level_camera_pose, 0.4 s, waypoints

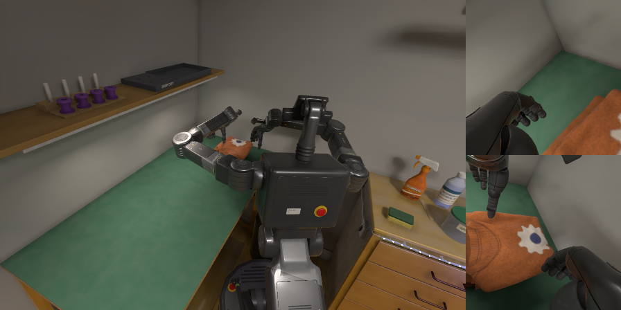R 183 624 1162, -7 100 -5, -32 3 95, 76, tips 15 1 124, 20 92 126, 4 93 125, -12 93 122, -28 97 106. L -32 650 1235, 8 99 9, 75 0 -66, 72, tips 15 -3 125, 21 -88 126, 4 -92 125, -13 -91 121, -27 -95 107. Base. Camera 776, 4 52 85, 100 -8 0
R546656540493600495468503595076t500500500i500500500m500500500r500500500l500500500 L492662559508599509575500434072t500500500i500500500m500500500r500500500l500500500 B500500500

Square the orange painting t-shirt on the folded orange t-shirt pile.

R546657546488599489479508597043t500517500i501484500m500484500r500484500l501482503 L492661561509599507567499426042t500485500i500515500m500519500r500516500l500516503
